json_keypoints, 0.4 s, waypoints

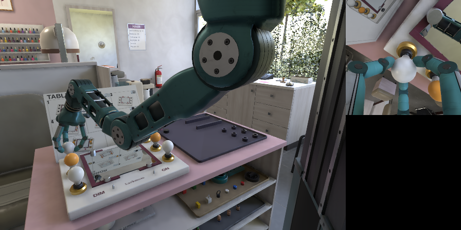R 665 -159 91, 12 23 -97, -88 48 0, 37, tips 0 -26 151, 24 14 152, -24 14 152. Base. Camera 64 347 427, 32 -90 -30, -95 -32 -2
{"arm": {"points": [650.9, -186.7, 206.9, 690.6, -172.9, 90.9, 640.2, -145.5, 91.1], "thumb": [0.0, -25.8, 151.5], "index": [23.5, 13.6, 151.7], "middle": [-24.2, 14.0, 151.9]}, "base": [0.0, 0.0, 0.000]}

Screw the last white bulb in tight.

{"arm": {"points": [637.6, -173.1, 207.7, 674.8, -178.0, 91.7, 655.2, -139.8, 91.8], "thumb": [0.0, -14.1, 147.0], "index": [7.0, 4.2, 144.5], "middle": [-7.5, 4.4, 144.6]}, "base": [0.1, 0.0, 0.001]}
